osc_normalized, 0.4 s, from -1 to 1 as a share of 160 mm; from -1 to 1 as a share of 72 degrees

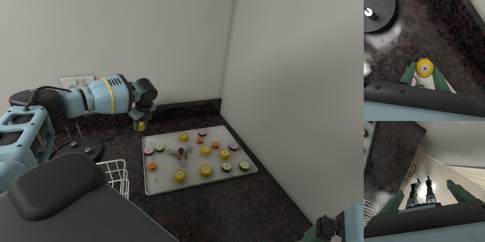R 269 -111 250, 11 0 -99, 0 -100 0, 110. L 472 560 114, 3 35 -93, 100 -5 1, 42. Base. Head 35 34. Camera 78 51 554, 68 47 -56, 57 -82 0

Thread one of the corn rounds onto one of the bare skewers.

[0.000, 0.000, 0.000, 0.000, 0.000, 0.000, -1.00, -0.369, 0.386, 0.218, -0.004, 0.001, 0.145, 0.41, 0.000, 0.000, 0.000, 0.000, 0.000]
